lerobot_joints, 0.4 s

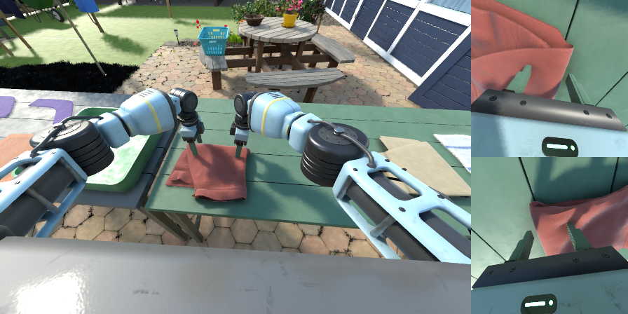R joints 102 -10 -97 26 99 -78 -52, 610 15 837, -9 13 -99, -99 5 10, 67. L joints 99 21 -86 53 86 -85 -59, 616 193 836, -11 -5 -99, 99 -2 -11, 69. Torso joints 438. Base. Head 3 52. Camera 171 4 1342, 61 3 -79, 5 -100 0
{"right_j1.pos": 102.0, "right_j2.pos": -9.6, "right_j3.pos": -97.2, "right_j4.pos": 26.3, "right_j5.pos": 99.2, "right_j6.pos": -77.7, "right_j7.pos": -52.3, "right_grip.pos": 61, "left_j1.pos": 98.8, "left_j2.pos": 20.6, "left_j3.pos": -86.2, "left_j4.pos": 52.7, "left_j5.pos": 86.0, "left_j6.pos": -84.7, "left_j7.pos": -59.3, "left_grip.pos": 63, "t1.pos": 438.2, "forward.pos": 0.0, "left.pos": 0.0, "turn_left.pos": 0.0, "pan.pos": 3.1, "tilt.pos": 52.1}

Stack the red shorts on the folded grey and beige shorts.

{"right_j1.pos": 101.3, "right_j2.pos": -10.4, "right_j3.pos": -97.2, "right_j4.pos": 24.6, "right_j5.pos": 99.0, "right_j6.pos": -77.3, "right_j7.pos": -53.3, "right_grip.pos": 61, "left_j1.pos": 98.3, "left_j2.pos": 20.4, "left_j3.pos": -86.4, "left_j4.pos": 52.2, "left_j5.pos": 85.8, "left_j6.pos": -83.9, "left_j7.pos": -59.6, "left_grip.pos": 63, "t1.pos": 438.3, "forward.pos": 0.1, "left.pos": 0.0, "turn_left.pos": 0.0, "pan.pos": 3.0, "tilt.pos": 52.1}
